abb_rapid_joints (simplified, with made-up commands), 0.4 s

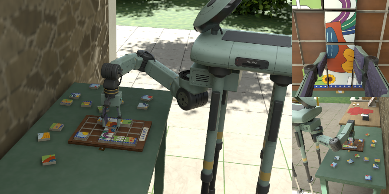R joints 37 100 -72 126 -71 98 -7, 549 174 881, 0 0 -100, 99 16 0, 49. Torso joints 574. Base. Camera -66 1531 1676, 29 -87 -41, -94 -33 2
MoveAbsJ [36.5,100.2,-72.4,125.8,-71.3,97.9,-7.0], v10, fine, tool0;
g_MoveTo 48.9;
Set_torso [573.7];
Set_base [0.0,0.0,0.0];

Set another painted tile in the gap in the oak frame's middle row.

MoveAbsJ [36.6,99.8,-73.1,126.2,-72.0,97.4,-6.9], v20, fine, tool0;
g_MoveTo 64.0;
Set_base [-0.2,0.0,0.0];
